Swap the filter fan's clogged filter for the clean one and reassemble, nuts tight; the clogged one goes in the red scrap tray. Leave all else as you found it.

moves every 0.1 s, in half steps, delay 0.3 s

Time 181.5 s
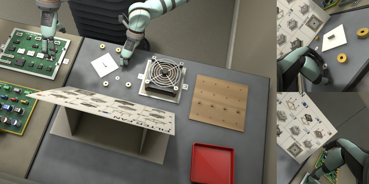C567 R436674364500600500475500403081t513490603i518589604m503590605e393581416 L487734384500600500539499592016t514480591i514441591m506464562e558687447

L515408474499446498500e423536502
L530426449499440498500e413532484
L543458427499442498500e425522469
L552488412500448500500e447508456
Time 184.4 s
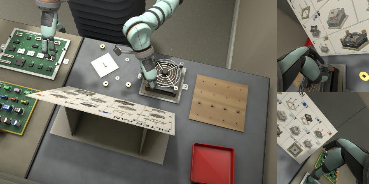C567 R436674364500600500475500403081t513490603i518589604m503590605e393581416 L507715350500600500450500587005t515474591i515450592m506464562e532694433

Lm500500498
Lt500497499i500503499m500500497
hold
Lm500500498
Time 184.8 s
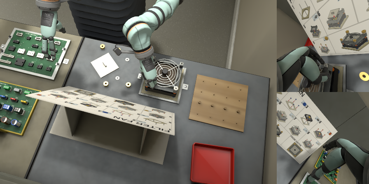C567 R436674363500600500475500403081t513490603i518589604m503590605e393581416 L507715350500600500450500587005t515475591i515451592m506464561e532694432

Lm500500498
L497492503
L497488503
L500484503
L500480503
L498476501
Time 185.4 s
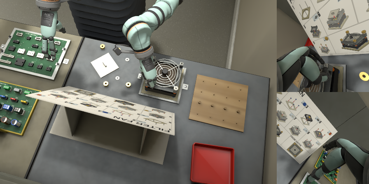C567 R436674363500600500475500403081t513490603i518589604m503590605e393581416 L507715350500600500450500587005t514474591i515451592m506463558e531694432

L497474503
L497480503
hold
hold
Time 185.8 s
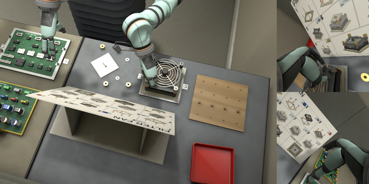C567 R436674364500600500475500403081t513490603i518589604m503590605e393581416 L507711350500600500450500587005t514474591i515451592m506464557e530694432

hold
L476496531500520500500e517500514
L450496558500544500500e534502531
L432504575500564500500e553500539
L428520582500580500500e574490532
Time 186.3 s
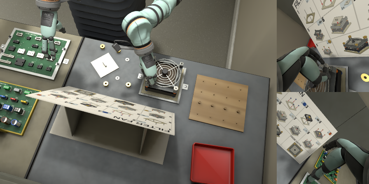C567 R436674363500600500475500403081t513490603i518589604m503590605e393581416 L507709350500600500450500587005t514474591i515451592m506464557e529694431

L445560562503586500500e601470514
L470598533503584500500
L490598513503568503500
L501576504501548504500
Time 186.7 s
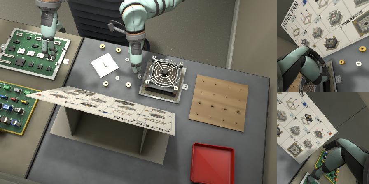C567 R436674364500600500475500403081t513490603i518589604m503590605e393581416 L494711364501600499493501600005t514474591i515451592m506464557e540693439

L503550503500526503500
L498530504500510500500t501498499
L498512504t500499500i500501500
Lt500501500i500499500
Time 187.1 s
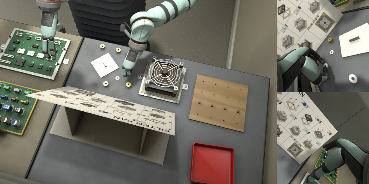C567 R436674363500600500475500403081t513490603i518589604m503590605e393582416 L490731368501600500542500591005t514474591i515451592m506464557e557685437

Lt500501500i500498500
Lt500502500i500497500
Lt500503500i500497500
Lt499506500i499493500m500500501
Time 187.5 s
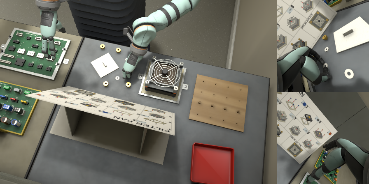C567 R436674364500600500475500403081t513490603i518589604m503590605e393581416 L490735369501600500546500589005t514475591i515451592m506464557e557685437

Li498490500m500500503
Lt499502500i498490499m500500504
hold
Lt500499500i500499500
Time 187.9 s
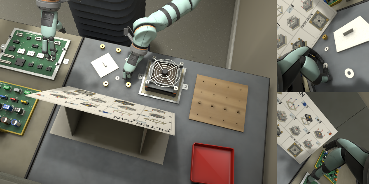C567 R436674363500600500475500403081t513490603i518589604m503590605e393581416 L490735369500600500546500589010t514478591i515447592m506464558e557685437

Li500502500m500500501
Li500503500
hold
hold
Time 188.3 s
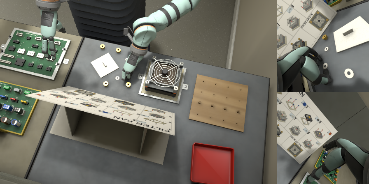C567 R436674364500600500475500403081t513490603i518589604m503590605e393581416 L490735369500600500546500589017t514480591i514438591m506464561e557685437

L498466501500504500500i500501500
L498430501500508500500t500499500i500502500
L503402500500516500500t500499499i500502499
L512390495500526500500i500501500
L542412475500534500500
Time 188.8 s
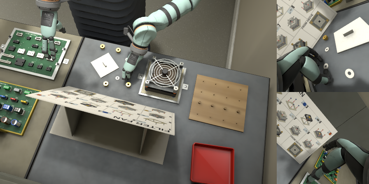C567 R436674364500600500475500403081t513490603i518589604m503590605e393581416 L490733369500600500547500588015t514480591i514441591m506464562e558684436

L574444454500536500500t501500500
L595472441501532502500
L603490437501530502500e538436486
L605498435500528500500e520460486
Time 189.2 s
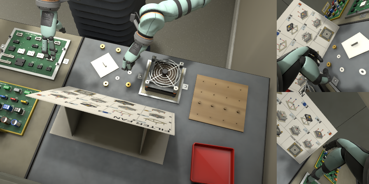C567 R436674364500600500475500403081t513490603i518589604m503590605e393581416 L495713366501600499563500578013t514479590i514442591m506464562e568672428

L599500438499528498500e505476481
L584500448499524498500
L564500462500518500500
L534500482500510500500
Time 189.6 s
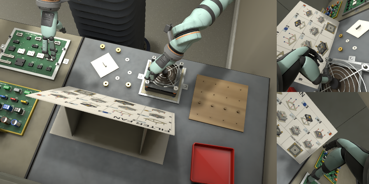C567 R436674363500600500475500403081t513490603i518589604m503590605e393581416 L517710352500600500579500561013t515479590i514442591m506464562e578658424

hold
hold
L498496504499500498500
L498498504
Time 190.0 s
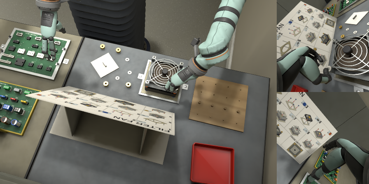C567 R436674363500600500475500403081t513490603i518589604m503590605e393581416 L531711343499600500587501550013t515479590i514442591m506464562e576656420

L498508504
L498518504
L500520503
L500514503
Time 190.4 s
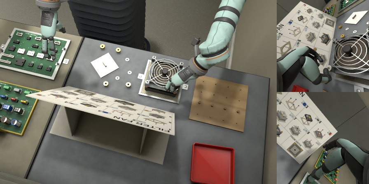C567 R436674364500600500475500403081t513490603i518589604m503590605e393581416 L532711343500600500587500550013t515479590i514442591m506464562e576656421

L497506503
hold
hold
L500496503t500498500i500503500
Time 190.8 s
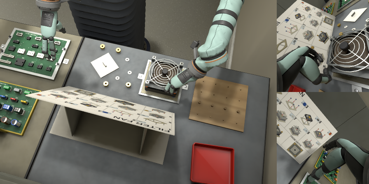C567 R436674363500600500475500403081t513490603i518589604m503590605e393581416 L532715343500600500587500550013t515479590i514442591m506464562e575659421

Lt500495500i501505500
hold
Li501505500
Li500505500
Lt500499500i500505500
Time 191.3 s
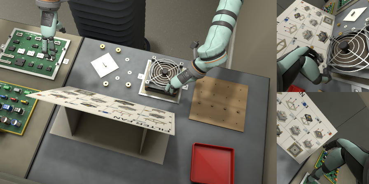C567 R436674363500600500475500403081t513490603i518589604m503590605e393581416 L532716343500600500587500550011t515477590i514445591m506464562e575659421

Lt500502500i500503500
Lt500500499i500501499
Lt500499499m500500498
Lt500497499i500502499m500500497
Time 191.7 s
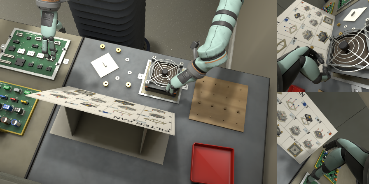C567 R436674363500600500475500403081t513490603i518589604m503590605e393581416 L532716343500600500587500550005t515474590i515450592m506464562e575659421

Lt500498500
Lm500500498
Lm500500498
hold
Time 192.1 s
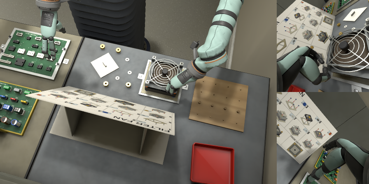C567 R436674363500600500475500403081t513490603i518589604m503590605e393581416 L532716343500600500587500550005t514475590i515450591m506464560e575659421

L498492501
L498486501
L498482504
L498482504
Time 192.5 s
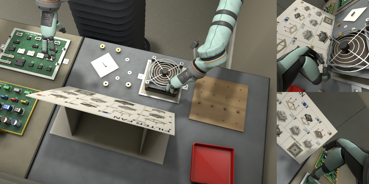C567 R436674364500600500475500403081t513490603i518589604m503590605e393581416 L532715343500600500587500550005t514475590i515451592m506464558e575659421

L498476501
L498472501t500497499i500503499
L500480503
hold
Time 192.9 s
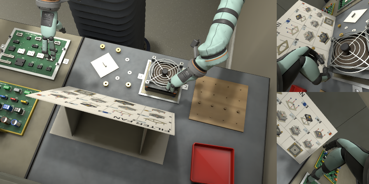C567 R436674363500600500475500403081t513490603i518589604m503590605e393581416 L532712343500600500587500550005t514475591i515451592m506464557e576657421

hold
hold
L476496533
L452494564500496500500
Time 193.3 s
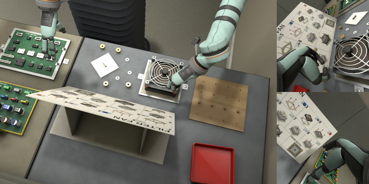C567 R436674363500600500475500403081t513490603i518589604m503590605e393581416 L532709343500600500587500550005t514475591i515451592m506464557e577655421

L437494587
L429494599500496500500
L424494603500494500500e514506538
L424496603500494500500e505520537
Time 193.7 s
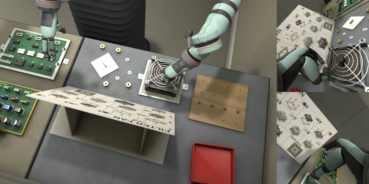C567 R436674363500600500475500403081t513490603i518589604m503590605e393581416 L525709352500600500586500551005t514475591i515451592m506464557e579654424

L426508601501496502500e494536536
L432526593501496502500
L453562563501494502500
L476594533501494502500
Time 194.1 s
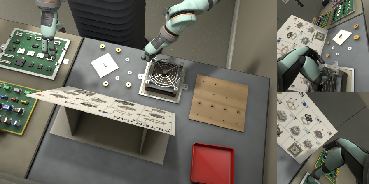C567 R436674364500600500475500403081t513490603i518589604m503590605e393581416 L509709374501600499584500555005t514475591i515451592m506464557e583655433

L492594515500496500500
L497574505499496498500
L500550503
L498528501500500500500i500502499
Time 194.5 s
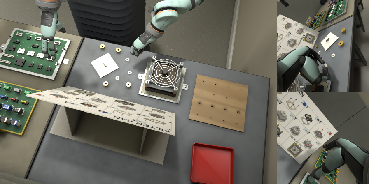C567 R436674364500600500475500403081t513490603i518589604m503590605e393581416 L500727386500600500581500559005t514475591i515451592m506464557e576671444

L497510503t500499500i500501500
Lt500501500i500499500
L500498503t500502500
Lt500503500i500498500
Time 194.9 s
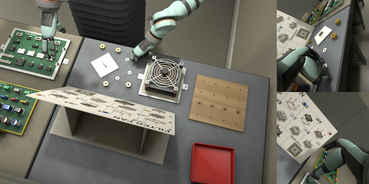C567 R436674363500600500475500403081t513490603i518589604m503590605e393581416 L500735386500600500581500559005t514475591i515451592m506464557e573674445

Lt500503500i500497500
Lt500505500i499491500m500500501
Li499489500m500500503
Lt500502500i499490499m500500504
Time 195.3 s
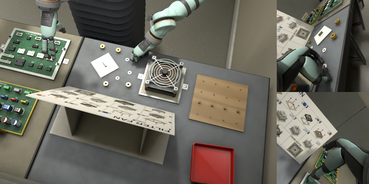C567 R436674364500600500475500403081t513490603i518589604m503590605e393581416 L500735386500600500581500559008t514477591i515450592m506464557e573674445

Li499494499
Lt500499500i499499500
Li500503501m500500501
hold
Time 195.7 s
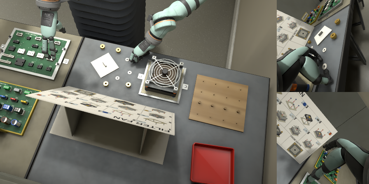C567 R436674364500600500475500403081t513490603i518589604m503590605e393581416 L500735386500600500581500559017t514481591i514439591m506464561e573674445

hold
hold
L498464501i500501500
L498428501
L500404503e524466485
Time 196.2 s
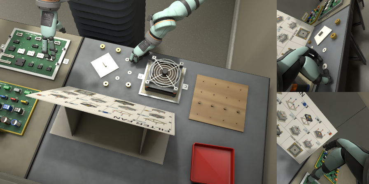C567 R436674363500600500475500403081t513490603i518589604m503590605e393581416 L500735386500600500581500559016t514480591i514441592m506464562e573674445

L500394503
L497406503
L497428503
L498458501
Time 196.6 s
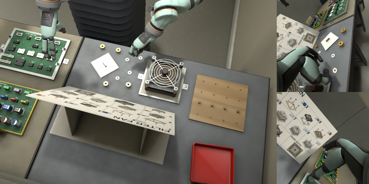C567 R436674363500600500475500403081t513490603i518589604m503590605e393581416 L500719386500600500580500559015t514480591i514441592m506464562e577669443

hold
L500496503
hold
hold
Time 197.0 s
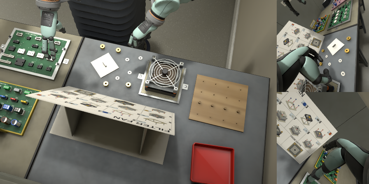C567 R436674363500600500475500403081t513490603i518589604m503590605e393581416 L500707386500600500581500559015t514480590i514441592m506464562e581662438

Lt500502503i499497504
Lt500510510i498487511
Lt501522513i498476512
Lt501527510i500477508
Lt500520504i501483501
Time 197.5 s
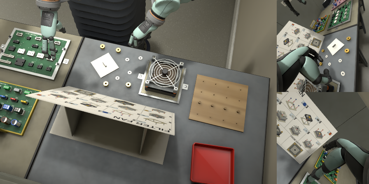C567 R436674364500600500475500403081t513490603i518589604m503590605e393581416 L500707386500600500581500559017t514481592i513440594m506464562e581662438

Lt498510500
Lt498504499
hold
hold
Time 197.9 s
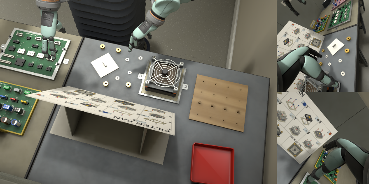C567 R436674363500600500475500403081t513490603i518589604m503590605e393581416 L500707386500600500581500559057t515508604i512413604m506464562e581662438

L516496481t500498501i500503501
L535496460500502500500t500492501i500509501
L549498443500504500500t500488501i500512500
L557498431500504500500t500489501i500510500e510470481
L562496427499504498500t500491500i500509499e505478481
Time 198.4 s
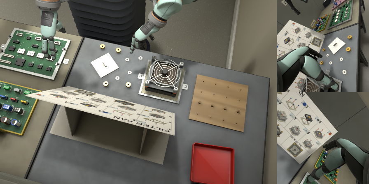C567 R436674364500600500475500403081t513490603i518589604m503590605e393581416 L503707383500600500581500559058t513509604i513415605m506464562e581660438

L560496431499504498500t500495499i500511500
L547496444500504500500t500497498i500510500
L535496460t500493499i500505500
L519496482t500490500i500503500
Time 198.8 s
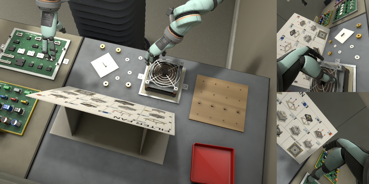C567 R436674363500600500475500403081t513490603i518589604m503590605e393582416 L516707367500600500583500556037t513496606i513429605m506464562e584654434

L505496496497500500500t500499500i500503500
Lt500499500i501505499m500500498
Lt500497500i499500500m500500501
Li500498500
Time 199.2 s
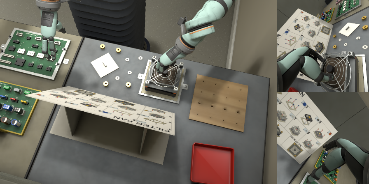C567 R436674363500600500475500403081t513490603i518589604m503590605e393581416 L523707360500600500584500555026t513488605i513437605m506464562e583652430

Lt500499500i500498500
Lt500497500i501503500m500500499
Li500499500m499500500
hold
L498498504t499499500i499498500
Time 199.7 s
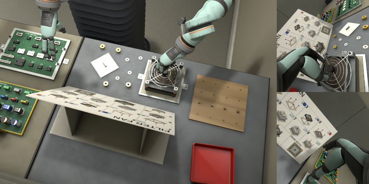C567 R436674363500600500475500403081t513490603i518589604m503590605e393581416 L523707360500600500584501555023t513486605i513438605m506464563e583652431

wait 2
L498508501
L498518501502500499500
L498520501
L500516503
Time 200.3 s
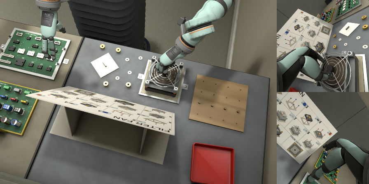C567 R436674364500600500475500403081t513490603i518589604m503590605e393581416 L523707360500600500584500555021t513484605i513437605m505464562e583652431

L498508504
hold
hold
Lt500497500i500502500
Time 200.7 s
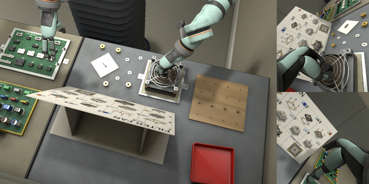C567 R436674363500600500475500403081t513490603i518589604m503590605e393581416 L523712360500600500584500555021t512484605i513437605m505464562e582655431

Lt500494500i500505500
hold
Lt500495500i500505500
Lt500495500i500505500
Lt500495500i500505500
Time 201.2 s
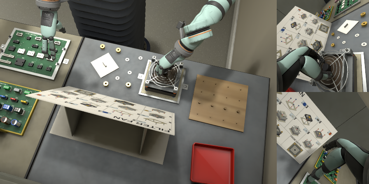C567 R436674364500600500475500403081t513490603i518589604m503590605e393581416 L522712360500600500584500555019t513482605i513438605m505464562e582655431

Lt500495500i500506500
Lt500500499i500507500
Lt500498500i500503500
Lt501493498i501506498m500500499
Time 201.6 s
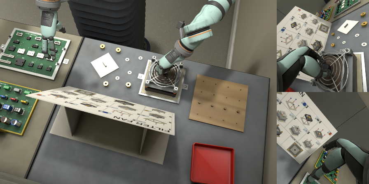C567 R436674364500600500475500403081t513490603i518589604m503590605e393581416 L522712360500600500584500555011t513477605i513443606m505464562e582655431

Lt501486496i502510496m501500498
Lt501483495i502513495m501500497
hold
Lt501486496m500500497
Lt502486496
Lm500500497
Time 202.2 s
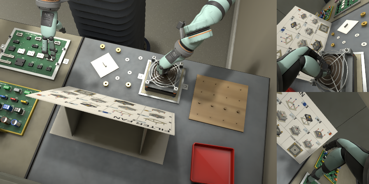C567 R436674364500600500475500403081t513490603i518589604m503590605e393581416 L523712360500600500584500555008t512475604i513446605m506464559e582655431

hold
L498496501
L498490501m500500497
L500482503
L500478503
L498476501
